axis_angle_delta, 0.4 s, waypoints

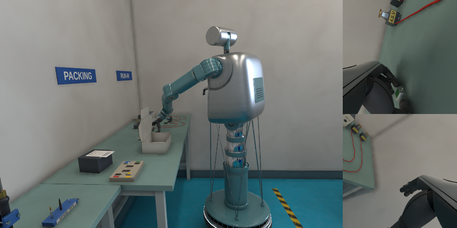R 480 -481 221, 23 -39 -89, 94 -17 31, 96, tips 15 -12 123, 21 106 124, 4 106 125. L 568 227 -1, -17 44 -88, -93 -37 0, 19, tips 17 -23 106, 17 -70 108, 7 -44 74. Base. Camera -555 1322 421, 64 -75 -17, -77 -64 -6

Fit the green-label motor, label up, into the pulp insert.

right position: 0.1 0.0 -0.1; rotation: 0.92 -0.39 -0.04 0.4
left rotation: -0.03 1.00 0.04 0.1; gripper: 1.0; thumb: 0.1 -0.5 0.0; index: 0.0 0.8 0.0; middle: 0.0 0.0 -0.1
base: 0.0 0.0 0.0
